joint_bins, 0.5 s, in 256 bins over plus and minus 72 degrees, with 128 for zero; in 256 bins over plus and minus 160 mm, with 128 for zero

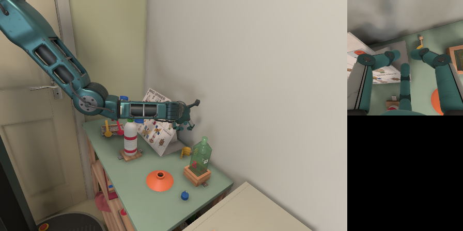R joints 11 28 63 71 -64 81, 662 37 190, 50 31 -81, -34 -79 -51, 22, tips 0 -19 152, 17 10 153, -17 10 153. Torso joints 786. Base. Camera 306 -601 587, 37 82 -43, 93 -36 11

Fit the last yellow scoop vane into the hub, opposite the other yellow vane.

128 128 128 128 128 128 38 128 128 128 128 128 128 128 128 128 91 128 128 128
